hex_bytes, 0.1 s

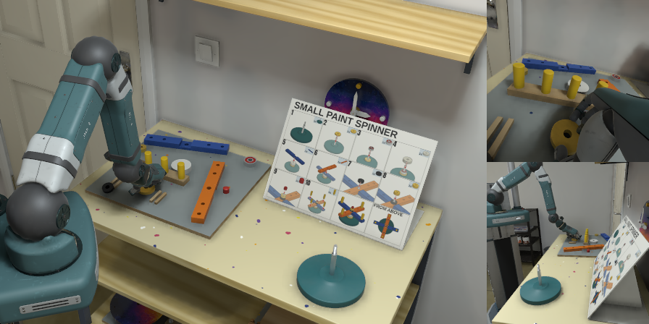R -263 1111 1445, -30 90 32, 72 0 69, 28, tips 16 17 107, 16 76 108, 6 44 69. Camera 1135, 1 57 82, 100 -2 0

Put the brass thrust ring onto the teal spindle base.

7BF82370F7E2801834DEB8008008008008008008008017DC
